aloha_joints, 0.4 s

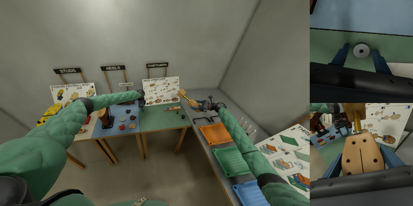R joints 27 33 -22 83 -76 56 -69, 888 -241 184, 39 88 -27, 91 -40 0, 88. L joints 66 31 -88 63 -104 70 132, 929 262 17, 0 0 -100, 99 14 0, 57. Torso joints 817. Base. Camera 151 11 823, 74 11 -67, 14 -99 0
[1.145, 0.548, -1.544, 1.098, -1.816, 1.224, 2.298, 0.52, 0.466, 0.577, -0.387, 1.449, -1.329, 0.982, -1.212, 0.80, 0.817, 0.000, 0.000, 0.000]

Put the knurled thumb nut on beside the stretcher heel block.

[1.143, 0.546, -1.544, 1.091, -1.816, 1.223, 2.294, 0.15, 0.463, 0.574, -0.382, 1.448, -1.323, 0.982, -1.218, 0.71, 0.817, 0.000, 0.000, 0.000]
